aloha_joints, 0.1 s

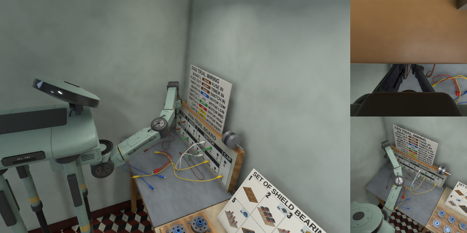R joints 0 110 -76 55 -91 107 -123, 805 303 178, 19 0 -98, -1 -100 0, 11. Torso joints 529. Base. Camera 185 -874 867, 40 79 -46, 90 -42 7
[-0.008, 1.914, -1.324, 0.957, -1.586, 1.865, -2.150, 0.09, 0.529, 0.000, 0.000, 0.000]

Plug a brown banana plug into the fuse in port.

[-0.008, 1.913, -1.324, 0.957, -1.586, 1.865, -2.149, 0.01, 0.529, 0.000, 0.000, 0.000]
